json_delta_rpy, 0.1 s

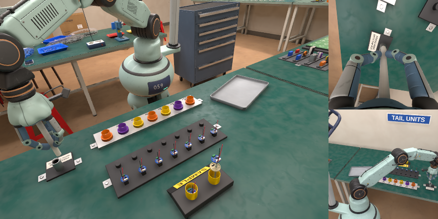R 364 -538 105, 1 0 -100, 97 -24 1, 10, tips 0 -12 146, 12 7 146, -11 6 147. Base. Camera 853 -441 439, -72 40 -57, 54 84 -9

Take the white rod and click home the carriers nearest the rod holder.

{"arm": {"position": {"x": -3.5, "y": 21.0, "z": 0.2}, "grip": 0.00}}
